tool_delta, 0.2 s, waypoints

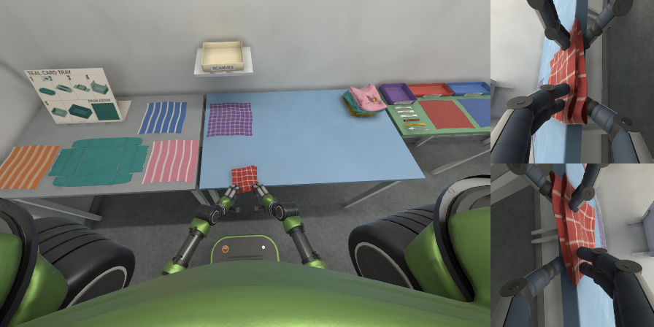R 51 848 315, -54 31 79, -1 -93 36, 13, tips 0 -16 146, 12 14 146, -12 16 147. L -40 849 308, 50 30 81, 1 93 -36, 7, tips 0 11 145, 12 -11 147, -12 -16 147. Base. Camera 1608, 0 88 48, 100 0 0

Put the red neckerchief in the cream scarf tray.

R500500500501500500501t500497500i500503500m500496497 L500500501500500500499t500500500i500501500m500504498 B500500500
